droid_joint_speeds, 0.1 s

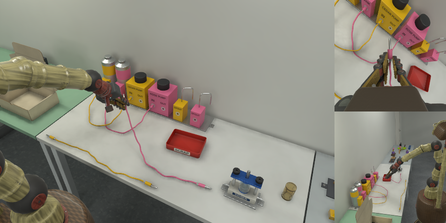R joints 1 -17 23 117 1 19 -42, 572 -11 198, 61 -1 -79, 51 -77 40, 12. Torso joints 46. Base. Camera -202 -669 954, 68 38 -63, 48 -88 0

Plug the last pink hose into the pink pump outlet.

[0.13, 0.37, -0.03, -0.32, 0.01, 0.25, 0.58, 1.00, 0.000, 0.000, 0.000, 0.00]
